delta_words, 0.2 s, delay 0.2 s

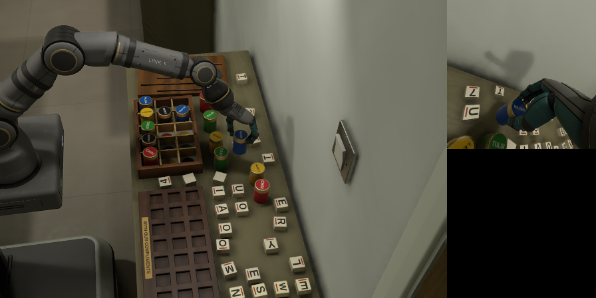R 74 1022 974, 0 100 0, 92 0 -38, 32, tips 12 16 105, 18 61 105, 4 61 105. Base. Camera 1139, 2 74 67, 100 -3 0

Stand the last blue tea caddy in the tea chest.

R left 88 up 12 away 18 cw 5 close 15t501512498i499492499m500496499 B500500500
